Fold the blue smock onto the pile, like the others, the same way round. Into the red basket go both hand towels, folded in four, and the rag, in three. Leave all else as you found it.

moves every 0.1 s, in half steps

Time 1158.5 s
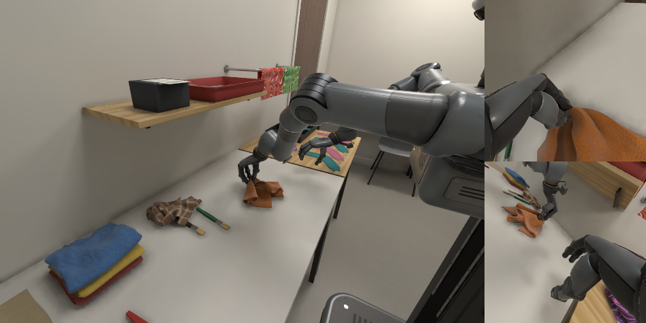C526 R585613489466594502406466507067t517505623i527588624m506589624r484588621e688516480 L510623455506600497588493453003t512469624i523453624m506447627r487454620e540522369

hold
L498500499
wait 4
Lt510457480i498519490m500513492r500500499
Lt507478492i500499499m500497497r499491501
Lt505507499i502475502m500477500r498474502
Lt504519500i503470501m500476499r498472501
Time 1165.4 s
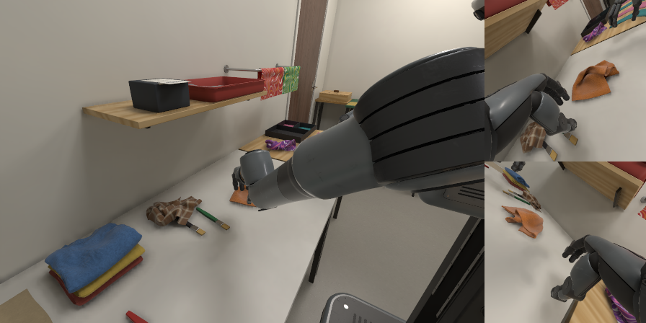C526 R585614489466594502406466507067t517505623i527588624m506589624r484588621e688516480 L505599391495598521519521404041t517482624i526424624m506424625r485424621e537513286

L473488429504510500500e531508451
L473492420504512500500e535508452
L471498419504512500500
L469500422504510500500
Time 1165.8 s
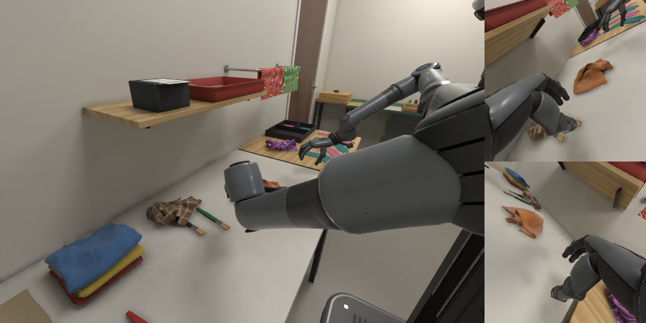C526 R585613489466594502406466506067t517505623i527588624m506589624r484588621e688516480 L500597375497597525511525404041t517482624i526424624m506424625r485424621e544514276

L472500426504510500500
L477500438504510500500
L485502454503506499500
L491500478500504500500
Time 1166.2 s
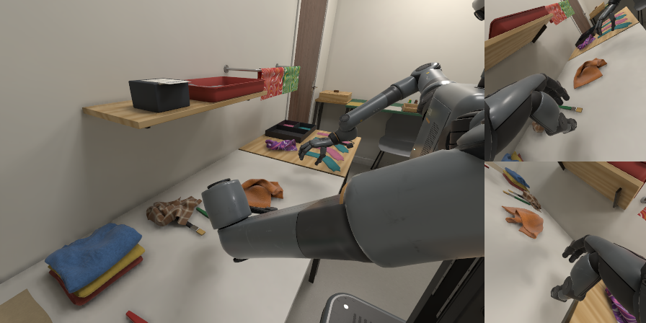C526 R585613489466594502406466506067t517505623i527588624m506589624r484588621e688516480 L495597362498596528505528404041t517482624i526424624m506424625r485424621e548515272

L496500494
hold
hold
hold
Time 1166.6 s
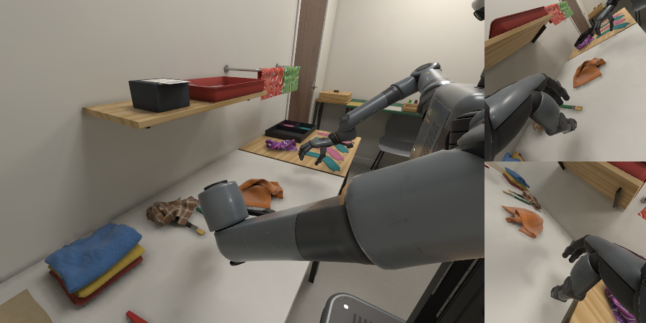C526 R585613489466594502406466507067t517505623i527588624m506589624r484588621e688516480 L494597361499596528504528404041t517482624i526424624m506424625r485424621e548515272

hold
hold
R496500494497498501500
R489498486493496501500
R484496474488494501500
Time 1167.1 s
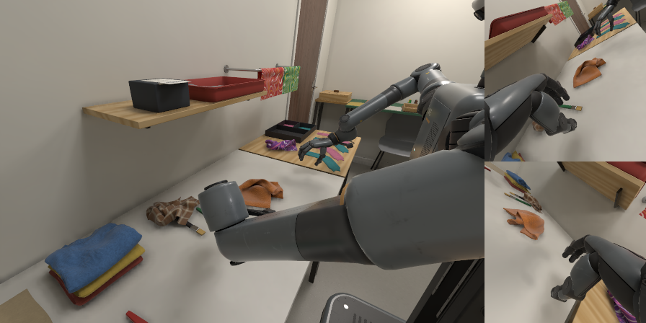C526 R584613487465594500406465506067t517505623i527588624m506589624r484588621e688517480 L494597361499596528504528404041t517482624i526424624m506424625r485424621e548515272

R477494464484490501500
R473494455480488499500
R468492447477486497500
R467492437473482496500e480518513
